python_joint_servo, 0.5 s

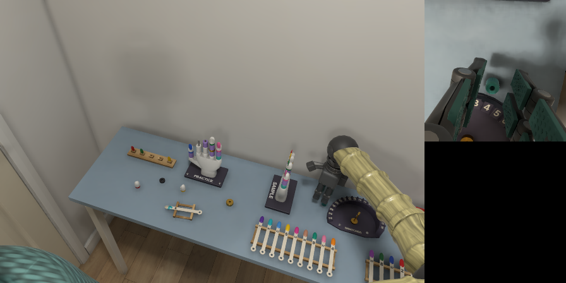R joints 118 80 45 94 -86 -73 -48, 645 -677 839, 0 0 -100, 87 -50 0, 32. Torso joints 632. Base. Camera -42 -338 1824, 67 5 -74, 8 -100 0
arm.servo_j([2.063, 1.389, 0.792, 1.639, -1.509, -1.273, -0.839])
arm.gripper.move(0.032)
torso.move(0.632)
base.move(0.000, 0.000, 0.000)

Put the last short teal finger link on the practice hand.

arm.servo_j([2.023, 1.375, 0.770, 1.612, -1.494, -1.211, -0.858])
